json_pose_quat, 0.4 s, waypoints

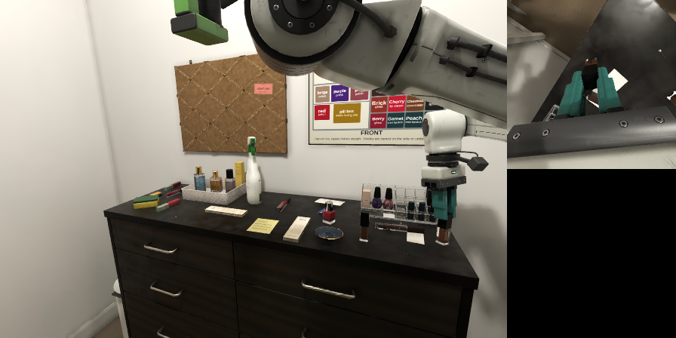R 778 -255 86, -11 -10 -99, -72 70 1, 20. Base. Camera 16 -87 361, 88 43 -22, 43 -90 -5
{"arm": {"position": [0.778, -0.255, 0.086], "rotation": [0.070, 0.389, -0.918, 0.026], "gripper": 0.020}, "base": [0.000, 0.000, 0.000]}

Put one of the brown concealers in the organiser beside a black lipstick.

{"arm": {"position": [0.813, -0.248, 0.156], "rotation": [0.065, 0.514, -0.854, 0.035], "gripper": 0.014}}
